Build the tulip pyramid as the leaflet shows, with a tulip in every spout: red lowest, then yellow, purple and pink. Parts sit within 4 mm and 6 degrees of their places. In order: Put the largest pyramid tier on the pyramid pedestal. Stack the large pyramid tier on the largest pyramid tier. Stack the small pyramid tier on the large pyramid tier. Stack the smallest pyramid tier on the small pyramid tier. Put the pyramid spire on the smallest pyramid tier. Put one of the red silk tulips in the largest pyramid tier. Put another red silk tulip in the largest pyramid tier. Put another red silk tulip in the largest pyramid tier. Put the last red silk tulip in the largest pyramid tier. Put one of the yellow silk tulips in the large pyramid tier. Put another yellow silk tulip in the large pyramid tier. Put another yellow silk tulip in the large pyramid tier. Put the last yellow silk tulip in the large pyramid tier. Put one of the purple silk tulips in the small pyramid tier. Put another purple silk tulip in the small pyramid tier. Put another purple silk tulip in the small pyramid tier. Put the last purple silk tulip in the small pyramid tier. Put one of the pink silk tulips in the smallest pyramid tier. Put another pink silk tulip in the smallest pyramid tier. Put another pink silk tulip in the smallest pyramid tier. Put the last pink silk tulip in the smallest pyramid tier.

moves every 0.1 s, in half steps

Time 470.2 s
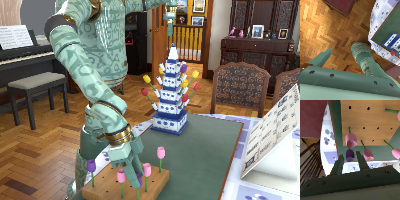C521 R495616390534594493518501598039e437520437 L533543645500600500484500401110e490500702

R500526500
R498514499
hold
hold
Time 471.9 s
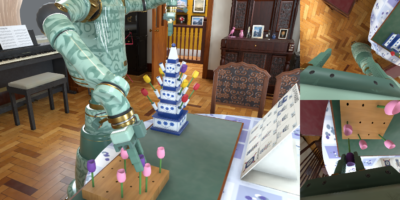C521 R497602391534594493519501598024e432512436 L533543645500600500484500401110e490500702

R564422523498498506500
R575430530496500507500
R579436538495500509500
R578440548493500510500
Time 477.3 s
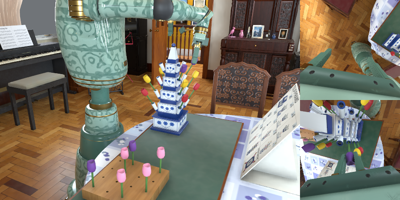C521 R553565539484596476510526596024e511505501 L533543645500600500484500401110e490500702

hold
R498502499
hold
hold
R500500500
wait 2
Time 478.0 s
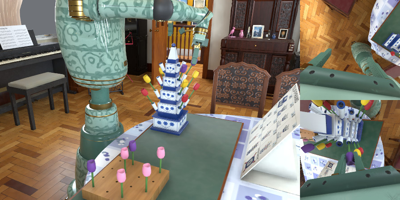C521 R553565539484596476510526596024e511505501 L533543645500600500484500401110e490500702

hold
R498500499500500500515
hold
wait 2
R500498500
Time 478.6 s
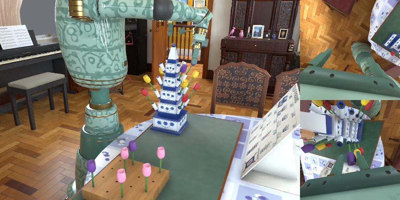C521 R553565539484596476510526596039e511505501 L533543645500600500484500401110e490500702

hold
hold
R504492501
R509482505
R519468508
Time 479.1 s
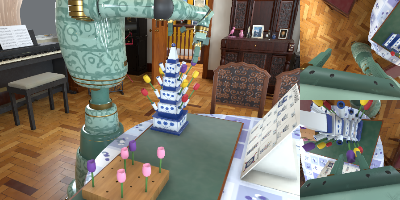C521 R554563539484596476510526596039e511504502 L533543645500600500484500401110e490500702

R525458507
R526458497501498498500
R523466480501496498500
R518472451502490501500
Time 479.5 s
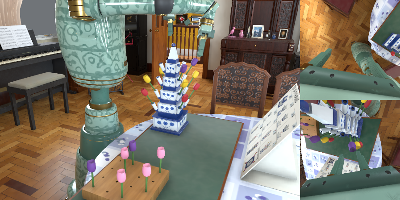C521 R560555537485596476508526596039e512500505 L533543645500600500484500401110e490500702

R514478425504484501500
R509486405504476501500
R503494397506470502500
R495500396508466502500
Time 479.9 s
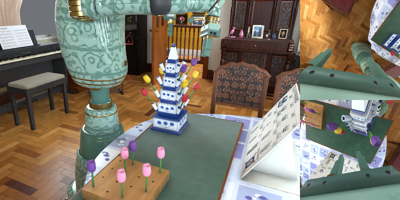C521 R561552517488597477489522597039e509500491 L533543645500600500484500401110e490500702

R490502399508464502500
R488506400508464502500
R485510402508466502500e456532422
R479512402508466502500e453536426
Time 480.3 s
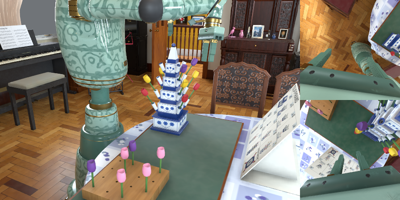C521 R559554496492598480464516592039e501505474 L533543645500600500484500401110e490500702

R474516405508464502500
R469518407508464502500
R464520410508464502500
R456524414508464502500
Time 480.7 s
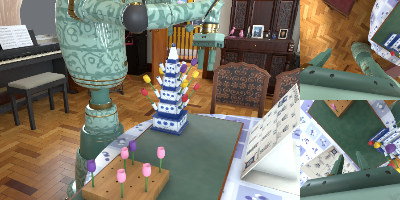C521 R552558477495599484440510580039e490512459 L533543645500600500484500401110e490500702

R451526419510464503500
R447528424510464503500
R444530427510464503500
R439532432510464503500
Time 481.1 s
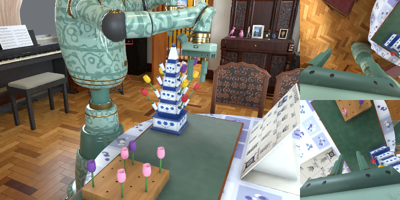C521 R541565461496599490421503561039e475517448 L533543645500600500484500401110e490500702

R436532435510464501500
R433532439510464501500
R430532440510464503500
R427534443512464503500
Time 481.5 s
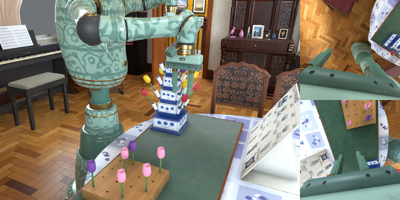C521 R526572448497600496408498538039e458519441 L533543645500600500484500401110e490500702

R426534447512464501500
R425534449512464501500
R423534450510464501500
R422534452510464501500
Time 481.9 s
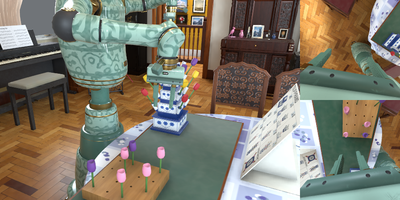C521 R510580437496600504401495513039e443516437 L533543645500600500484500401110e490500702

R422532452512464501500
R422532454512464501500
R419534455513464500500
R419534455511464499500
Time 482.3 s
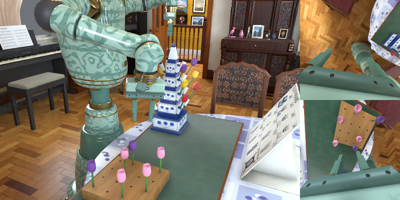C521 R494588427493599511401495486039e432509435 L533543645500600500484500401110e490500702

R419534455511464499500
R421534458513464500500
R421534458513464500500
R419536457511466499500
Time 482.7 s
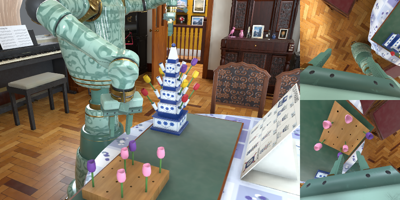C521 R477595417490598517408498460039e426505435 L533543645500600500484500401110e490500702

R421538458509468498500
R424538461506474500500
R433536466504482499500
R449534475504488501500
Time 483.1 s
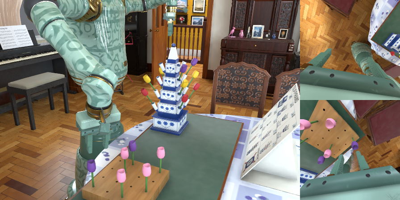C521 R462603409487597520416500445039e425505436 L533543645500600500484500401110e490500702

R466530482502492501500
R480524490
R492518498
R498510499
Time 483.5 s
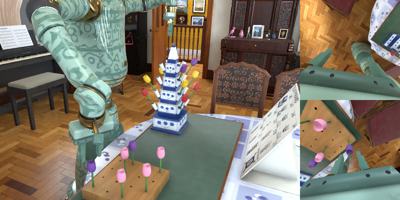C521 R458608408486597520418500443039e426508436 L533543645500600500484500401110e490500702

R500506500
hold
hold
hold
R499508504
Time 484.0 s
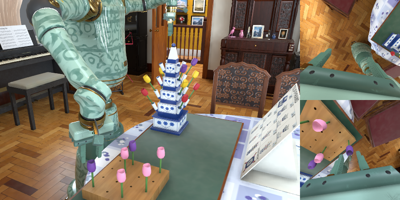C521 R458609408486597520418500443039e426508436 L533543645500600500484500401110e490500702

R496518505500502500500
R497534503
R499542502
R499540502
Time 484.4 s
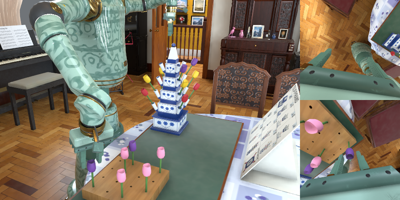C521 R458615408486597520417500444039e428513436 L533543645500600500484500401110e490500702

R498528499500500500500
R500514500
hold
hold
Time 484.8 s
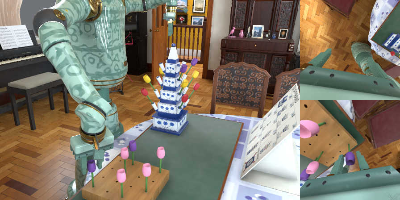C521 R458619408486597520417500444039e429516436 L533543645500600500484500401110e490500702

R498498499500500500481
R498500499
hold
hold
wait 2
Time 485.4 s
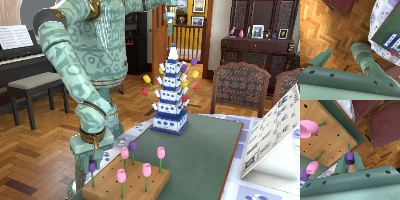C521 R458619408486597520417500444024e429516436 L533543645500600500484500401110e490500702

R500490500
R500476500
R502454501
R503434503
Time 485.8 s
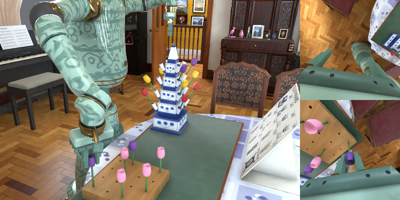C521 R458612408486597520417500444024e428512436 L533543644500600500484500401110e490500702

R509424513
R519422528
R533424549
R545428565
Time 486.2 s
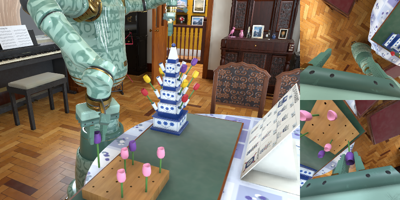C521 R463596416487597520417500444024e423499436 L533543644500600500484500401110e490500702

R550436577
R554444585
R555450589
R555454591500500500500
